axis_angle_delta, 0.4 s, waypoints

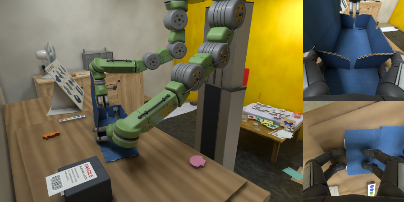R 540 -219 13, 0 14 -99, 5 99 14, 39, tips 19 -28 131, 18 27 131, -18 27 131, -18 -27 131. L 558 107 42, -5 -90 -42, -100 5 1, 126, tips 19 83 138, 18 -82 141, -18 -78 143, -18 72 146. Base. Camera 719 849 442, -39 -86 -34, -91 42 -2

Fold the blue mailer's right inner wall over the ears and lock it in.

right position: 0.0 1.3 0.9; rotation: 1.00 -0.03 -0.04 4.6; gripper: 3.9; thumb: -0.1 0.0 0.0; index: 0.0 0.0 0.0; middle: 0.0 0.0 0.0; ring: 0.0 0.0 0.0
left position: 0.0 0.0 -0.2; rotation: -0.14 -0.91 -0.40 0.3; thumb: 0.0 0.1 0.0; index: 0.0 0.6 0.3; middle: 0.0 1.4 0.5; ring: 0.0 -2.0 0.5
base: 0.0 0.0 0.0
